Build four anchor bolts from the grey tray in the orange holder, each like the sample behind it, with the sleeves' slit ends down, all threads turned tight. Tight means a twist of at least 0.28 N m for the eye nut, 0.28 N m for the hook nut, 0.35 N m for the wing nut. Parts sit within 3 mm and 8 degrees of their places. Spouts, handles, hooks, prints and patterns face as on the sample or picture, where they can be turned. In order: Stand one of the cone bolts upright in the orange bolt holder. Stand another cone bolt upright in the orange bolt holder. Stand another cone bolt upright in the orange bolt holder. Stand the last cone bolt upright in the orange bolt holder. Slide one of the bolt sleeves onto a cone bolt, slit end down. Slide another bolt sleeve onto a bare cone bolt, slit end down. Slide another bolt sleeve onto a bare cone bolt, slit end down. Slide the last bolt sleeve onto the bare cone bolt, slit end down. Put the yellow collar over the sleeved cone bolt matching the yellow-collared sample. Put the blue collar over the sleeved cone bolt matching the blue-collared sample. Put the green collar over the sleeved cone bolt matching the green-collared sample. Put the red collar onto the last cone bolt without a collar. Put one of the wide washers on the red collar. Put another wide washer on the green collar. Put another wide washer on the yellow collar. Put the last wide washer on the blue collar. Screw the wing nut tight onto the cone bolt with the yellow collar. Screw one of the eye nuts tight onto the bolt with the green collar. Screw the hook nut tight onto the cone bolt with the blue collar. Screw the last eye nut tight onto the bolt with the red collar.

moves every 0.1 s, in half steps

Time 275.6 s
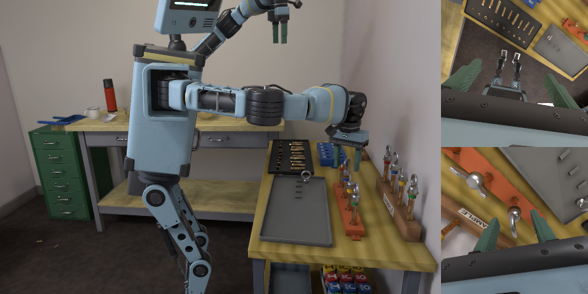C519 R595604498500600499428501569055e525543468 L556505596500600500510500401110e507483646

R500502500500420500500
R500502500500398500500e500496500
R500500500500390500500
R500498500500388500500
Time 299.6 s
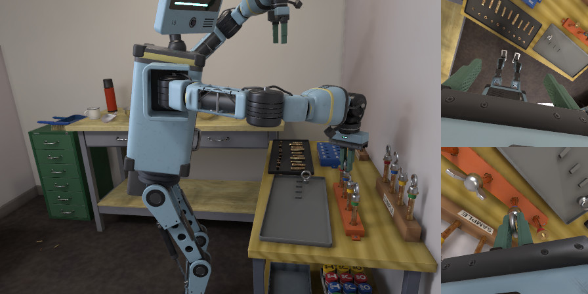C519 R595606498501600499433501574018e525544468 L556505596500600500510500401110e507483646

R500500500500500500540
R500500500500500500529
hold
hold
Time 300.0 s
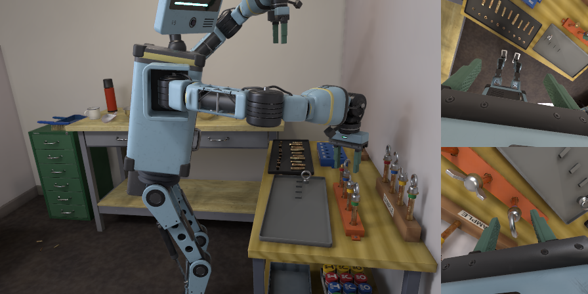C519 R595606498501600499433501574054e525544468 L556505596500600500510500401110e507483646

R500500500500496500500
R500500500500474500500
R500500500500448500500
R500500500502420501500e502494501
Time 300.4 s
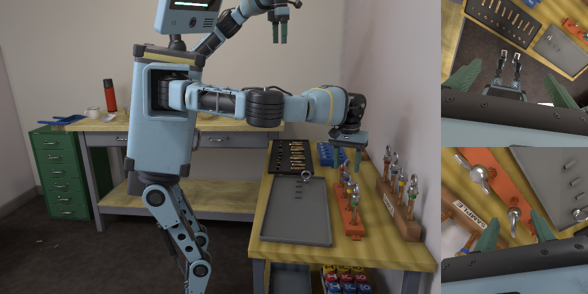C519 R595606498501600499416501554054e525544468 L556505596500600500510500401110e507483646

R500500500502400501500
R500500500500392500500
R498502499499390502500
R500500500499388502500e502494501
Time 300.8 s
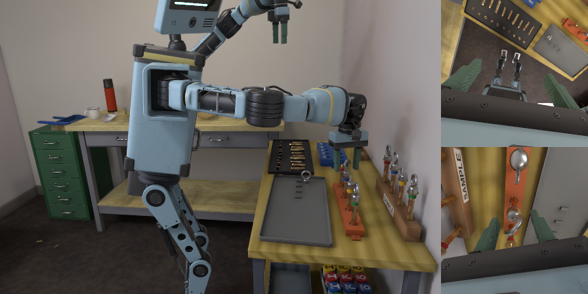C519 R595606498500600499403500477054e525544468 L556505596500600500510500401110e507483646

R502500501500388500500
R500500500500390500500
R498500499500390500500
R500500500500388500500e500496500
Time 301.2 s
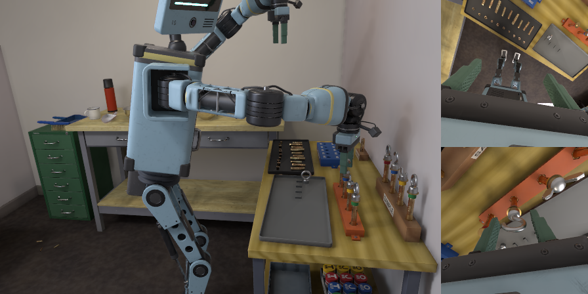C519 R595606498501600499450500413054e525543468 L556505596500600500510500401110e507483646

R500500500500388500500
R502498501499388502500
R500502500499390502500
R500500500500388500500e503496500
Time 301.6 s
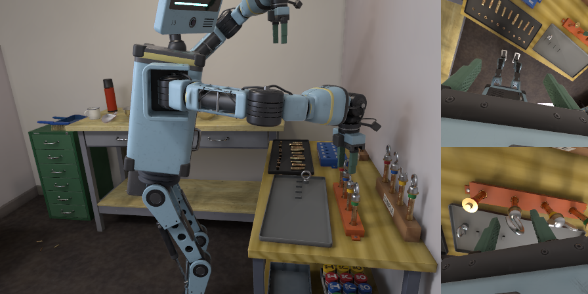C519 R595606498500600499530499405054e525543468 L556505596500600500510500401110e507483646

R500500497500388500500
R500500500500390500500
R500500500499390502500
R500500500499388502500e502496501
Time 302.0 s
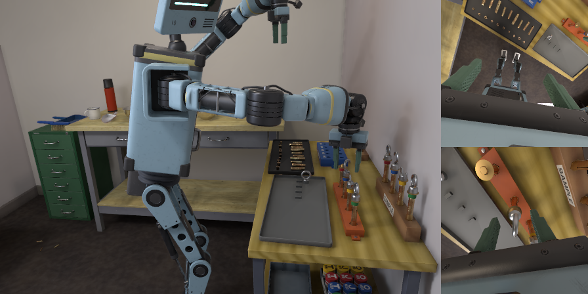C519 R595606498500600499590499457054e525543468 L556505596500600500510500401110e507483646

R500500500500388500500
R500500500500388500500
R500500500500388500500e500496500
R499500502499390502500
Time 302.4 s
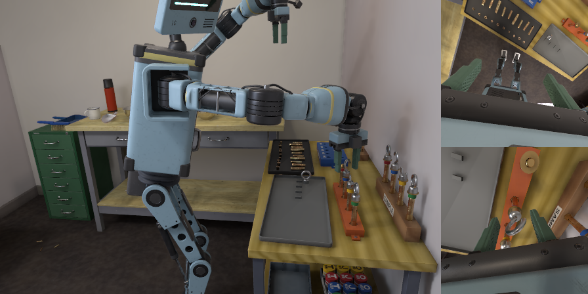C519 R595606498501600499593500538054e525542468 L556505596500600500510500401110e507483646

R500500500500388500500
R500500500500388500500
R501500498500388500500e500496500
R500500500499388502500
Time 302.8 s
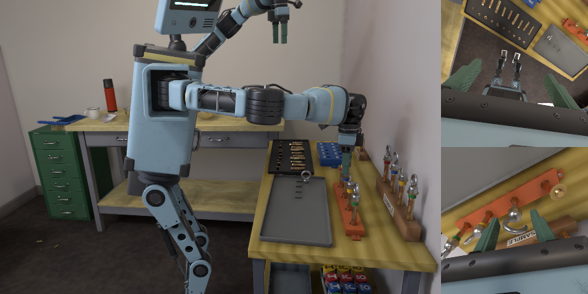C519 R595606498501600499535501594054e525542468 L556505596500600500510500401110e507483646

R500500500499392502500
R500500500500410500500
R500500500500432500500
R500500500500462500500
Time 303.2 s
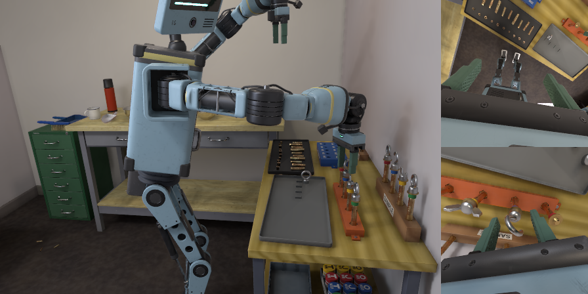C519 R595606498501600499476501597054e525543468 L556505596500600500510500401110e507483646

hold
R500500500
hold
R500500500500500500460
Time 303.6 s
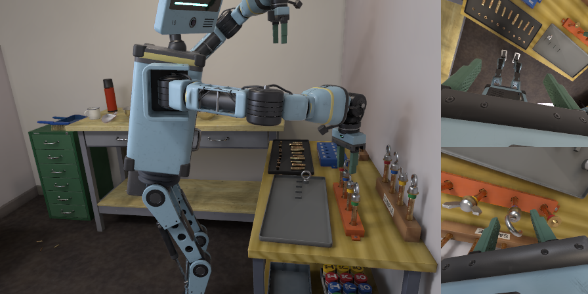C519 R595606498501600499474501597053e525543468 L556505596500600500510500401110e507483646

R500500500500500500460
R500500500500500500460
R500500500500500500469
hold
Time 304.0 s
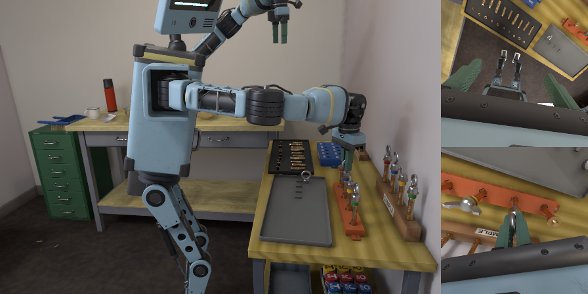C519 R595606498501600499474501596007e525543468 L556505596500600500510500401110e507483646

hold
R500500500500504500500
R500500500500526500500e502494501
R500500500500550500500
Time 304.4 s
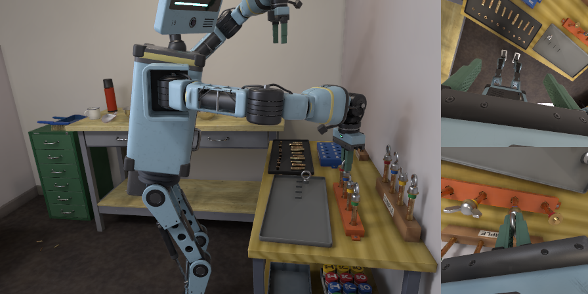C519 R595606498501600499486501599007e525542468 L556505596500600500510500401110e507483646

R500500500500576500500
R500500500500598500500
R500500500500606500500e500498500
R500500500500608500500
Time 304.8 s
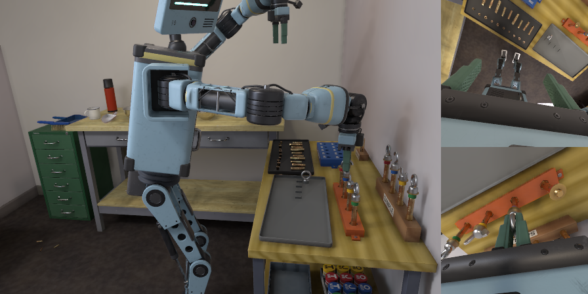C519 R595606498500600499554500584007e525542468 L556505596500600500510500401110e507483646

R500500500500608500500
R498500499500610500500e500498500
R498500499500610500500
R498500499500608500500
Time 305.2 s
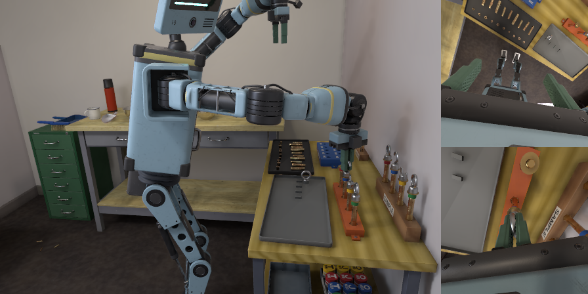C519 R595606498501600500598499520007e525542468 L556505596500600500510500401110e507483646

R498500499499608502500
R498500499499608502500e502496501
R498500499499608502500
R498500499499610502500
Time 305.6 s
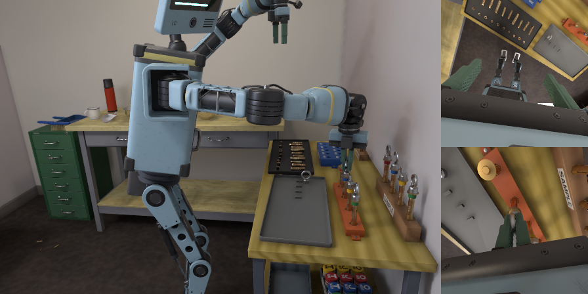C519 R595606498501600500582499443007e525542467 L556505596500600500510500401110e507483646

R498500499499610502500
R498500499499606502500e502496501
R498500499499606502500
R498500499499608502500
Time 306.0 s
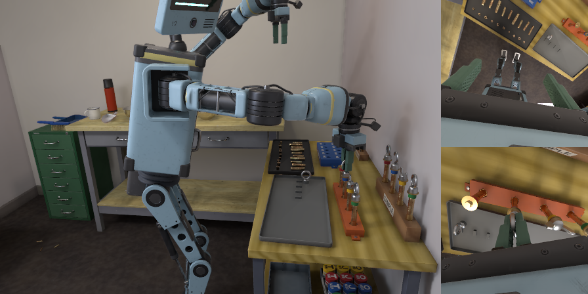C519 R596606498501600499516499401007e525543467 L556505596500600500510500401110e507483646

R497500500500608500500
R497500500500608500500e500498503
R497500500502610501500
R498500499500610503500
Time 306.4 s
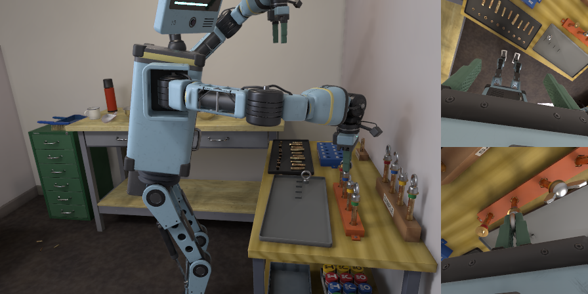C519 R595606498501600500440500420007e524543467 L556505596500600500510500401110e507483646

R499502502500608503500e503498503
R499500502500608500500
R497500500500608500500
R497500500502606501500
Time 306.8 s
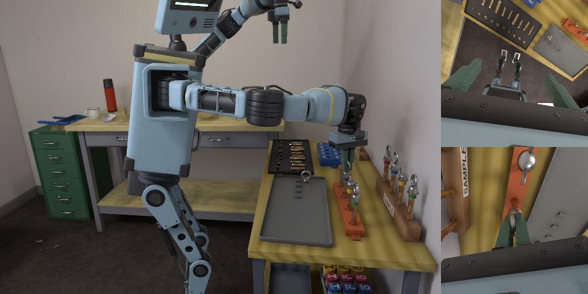C519 R595606498501600499401501486007e525543467 L556505596500600500510500401110e507483646

R500500500502590501500
R499500502502566501500e502496501
R499500502500540500500
hold
